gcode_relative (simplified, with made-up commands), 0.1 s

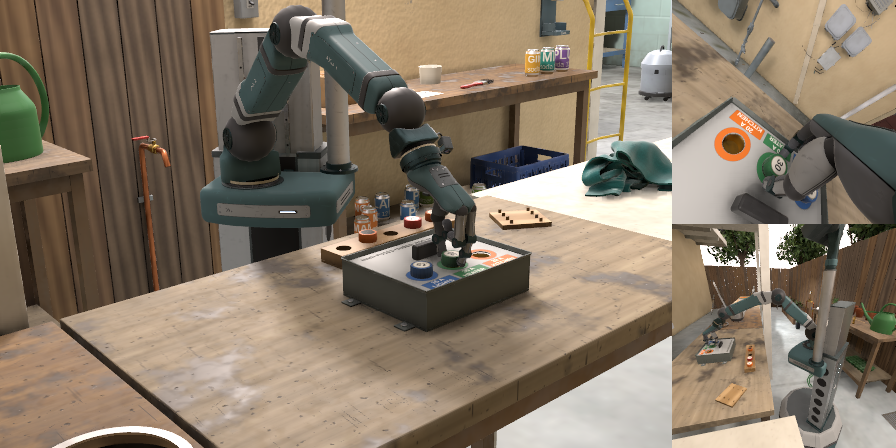R 568 484 78, 1 -1 -100, 72 69 0, 21, tips 17 21 125, 15 70 126, 7 44 70. Base. Camera 1771 571 511, -93 -21 -30, -21 98 -3

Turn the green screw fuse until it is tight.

G91 G1 X0.1 Y0.1 Z-0.3 A0.0 B0.0 C0.0 S23.4
M100 (thumb) -6.2 1.4 0.0
M100 (index) 6.5 -1.1 0.0
